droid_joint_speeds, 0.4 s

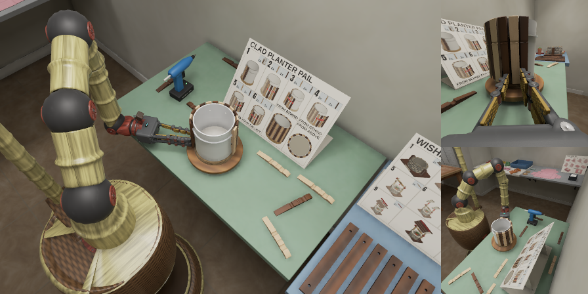R joints -52 40 24 118 -70 89 2, 419 73 69, 52 -85 -1, -85 -52 0, 28. Torso joints 123. Base. Camera 23 -472 1001, 40 38 -83, 69 -72 0

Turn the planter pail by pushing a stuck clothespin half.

[-0.07, 0.00, -0.01, -0.02, 0.07, 0.01, -0.03, 0.79, 0.000, 0.000, 0.000, 0.000]
